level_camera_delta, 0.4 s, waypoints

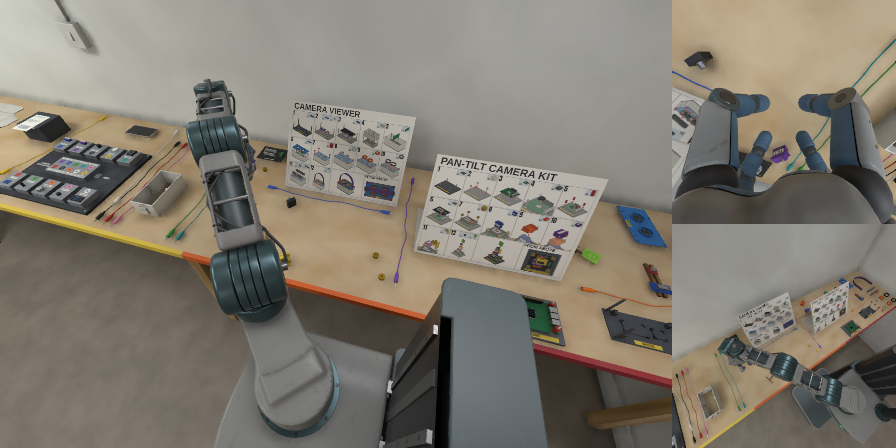R -321 634 748, 0 100 0, -83 1 55, 57, tips 0 -38 157, 39 0 157, 0 38 157, -38 0 157. Base. Head -74 50. Camera 751, 0 77 64, 100 0 0

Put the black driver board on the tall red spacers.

R502499500500500500499t500500500i500500500m500500500r500500500 B540499468
